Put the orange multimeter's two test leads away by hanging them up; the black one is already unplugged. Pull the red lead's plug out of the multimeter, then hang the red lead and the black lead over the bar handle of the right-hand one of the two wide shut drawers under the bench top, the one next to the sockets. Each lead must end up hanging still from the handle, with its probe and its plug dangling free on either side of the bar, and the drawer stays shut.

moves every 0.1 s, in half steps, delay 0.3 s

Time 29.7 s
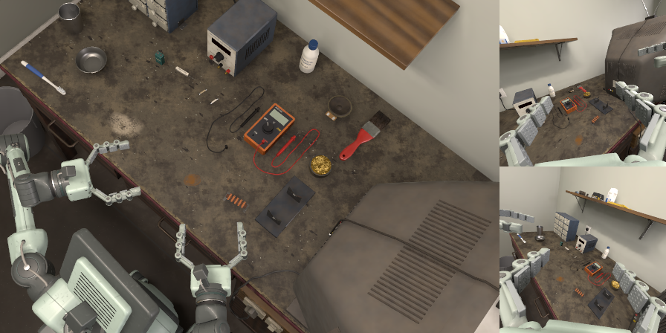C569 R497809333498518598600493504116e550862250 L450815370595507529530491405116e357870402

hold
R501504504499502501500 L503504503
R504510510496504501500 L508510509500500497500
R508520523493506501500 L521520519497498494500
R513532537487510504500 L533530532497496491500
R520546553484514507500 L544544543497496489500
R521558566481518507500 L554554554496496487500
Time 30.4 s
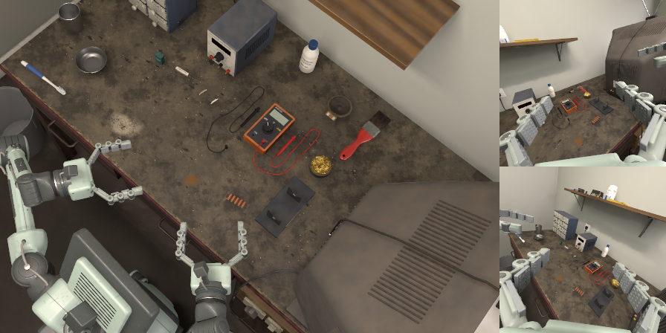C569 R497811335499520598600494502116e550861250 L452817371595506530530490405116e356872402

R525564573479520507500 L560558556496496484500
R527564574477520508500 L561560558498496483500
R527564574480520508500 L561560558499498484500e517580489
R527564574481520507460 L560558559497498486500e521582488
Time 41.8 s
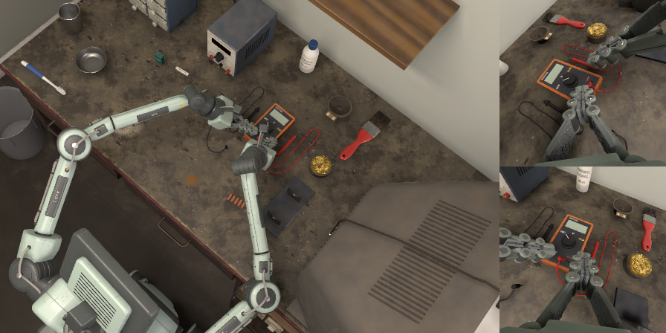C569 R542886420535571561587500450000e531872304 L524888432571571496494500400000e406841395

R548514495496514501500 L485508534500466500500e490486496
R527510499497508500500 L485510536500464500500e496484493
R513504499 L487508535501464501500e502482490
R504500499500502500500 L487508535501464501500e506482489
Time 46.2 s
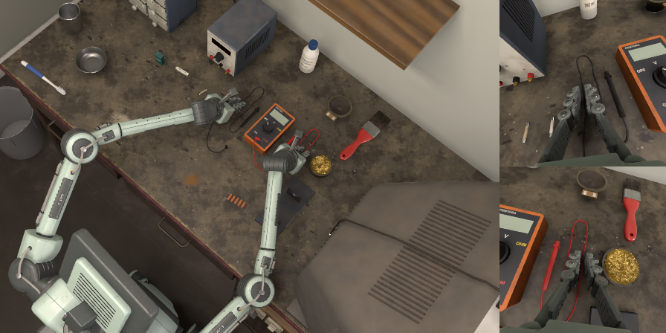C569 R566901420542576549576500434010e527874308 L515901461548570552573500432010e410842394

R501506501
hold
hold
hold
hold
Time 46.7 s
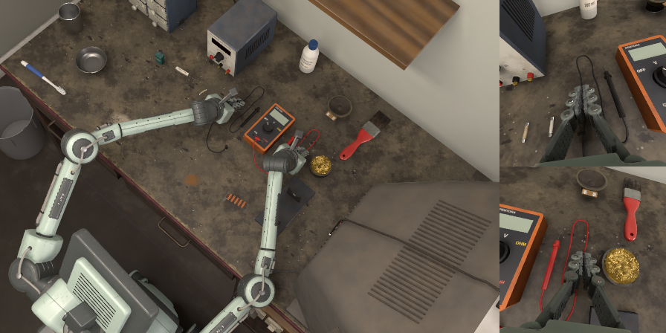C569 R566901420542576549576500434002e527874308 L515901461548570552573500432003e410842394

hold
hold
hold
hold
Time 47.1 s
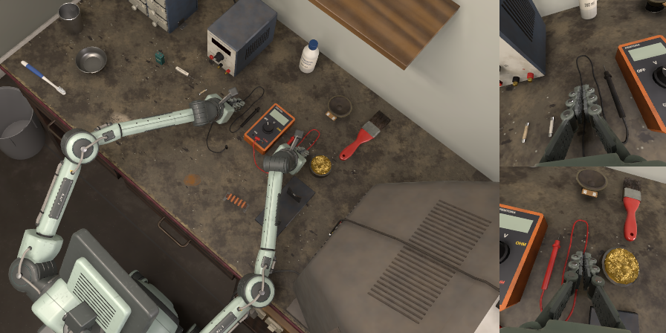C569 R566901420542576549576500434002e527874308 L515901461548570552573500432003e410842394

hold
hold
hold
hold
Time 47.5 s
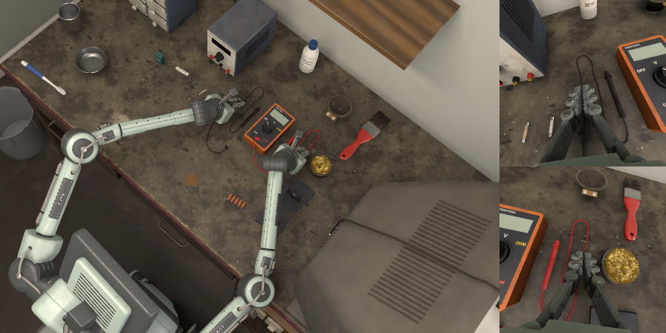C569 R566901420542576549576500434002e527874308 L515901461548570552573500432003e410842394

hold
hold
hold
hold
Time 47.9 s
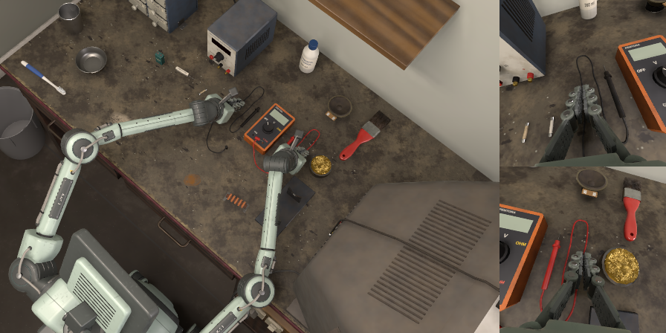C569 R566901420542576549576500434002e527874308 L515901461548570552573500432003e410842394

hold
hold
hold
hold
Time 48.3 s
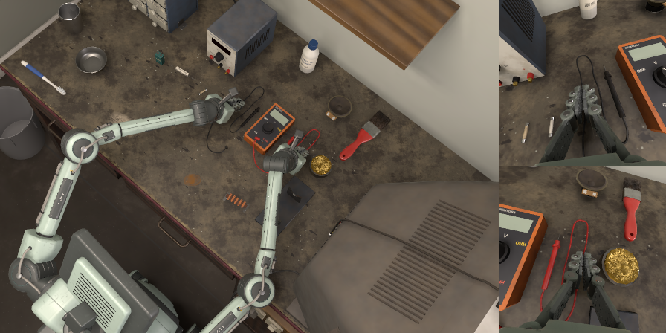C569 R566901420542576549576500434002e527874308 L515901461548570552573500432003e410842394

hold
hold
hold
hold
